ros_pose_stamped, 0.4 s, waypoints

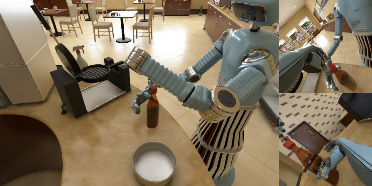R 513 155 113, -62 78 0, 78 62 0, 102, tips 16 29 126, 25 148 127, 6 148 127, -11 149 122, -28 152 106. L 483 205 300, 0 0 -100, 15 99 0, 56, tips 16 -52 128, 25 -125 127, 6 -126 127, -11 -126 122, -28 -129 106. Camera 438 828 704, 14 -79 -60, -99 -15 -3
right_pose: {position: {x: 0.5135, y: 0.1551, z: 0.1132}, orientation: {x: -0.308, y: -0.637, z: -0.305, w: 0.637}}
right_gripper: {position: 0.1023}
right_thumb: {thumb_x: 0.0162, thumb_y: 0.0294, thumb_z: 0.1263}
right_index: {index_x: 0.0248, index_y: 0.1484, index_z: 0.1270}
right_middle: {middle_x: 0.0065, middle_y: 0.1479, middle_z: 0.1273}
right_ring: {ring_x: -0.0114, ring_y: 0.1490, ring_z: 0.1224}
right_little: {little_x: -0.0279, little_y: 0.1520, little_z: 0.1057}
left_pose: {position: {x: 0.4827, y: 0.2049, z: 0.2997}, orientation: {x: 0.076, y: 0.997, z: 0.002, w: 0.001}}
left_gripper: {position: 0.0565}
left_thumb: {thumb_x: 0.0163, thumb_y: -0.0525, thumb_z: 0.1279}
left_index: {index_x: 0.0248, index_y: -0.1253, index_z: 0.1274}
left_middle: {middle_x: 0.0064, middle_y: -0.1256, middle_z: 0.1272}
left_ring: {ring_x: -0.0113, ring_y: -0.1262, ring_z: 0.1224}
left_little: {little_x: -0.0276, little_y: -0.1291, little_z: 0.1062}

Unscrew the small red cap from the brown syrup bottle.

right_pose: {position: {x: 0.4763, y: 0.1964, z: 0.1149}, orientation: {x: -0.308, y: -0.637, z: -0.305, w: 0.638}}
right_gripper: {position: 0.0952}
right_thumb: {thumb_x: 0.0162, thumb_y: 0.0330, thumb_z: 0.1274}
right_index: {index_x: 0.0248, index_y: 0.1424, index_z: 0.1270}
right_middle: {middle_x: 0.0065, middle_y: 0.1429, middle_z: 0.1273}
right_ring: {ring_x: -0.0114, ring_y: 0.1440, ring_z: 0.1224}
right_little: {little_x: -0.0279, little_y: 0.1465, little_z: 0.1062}
left_pose: {position: {x: 0.4797, y: 0.2044, z: 0.2686}, orientation: {x: 0.076, y: 0.997, z: 0.002, w: 0.000}}
left_gripper: {position: 0.0567}
left_thumb: {thumb_x: 0.0162, thumb_y: -0.0525, thumb_z: 0.1277}
left_index: {index_x: 0.0248, index_y: -0.1258, index_z: 0.1274}
left_middle: {middle_x: 0.0064, middle_y: -0.1259, middle_z: 0.1272}
left_ring: {ring_x: -0.0113, ring_y: -0.1261, ring_z: 0.1223}
left_little: {little_x: -0.0276, little_y: -0.1290, little_z: 0.1063}
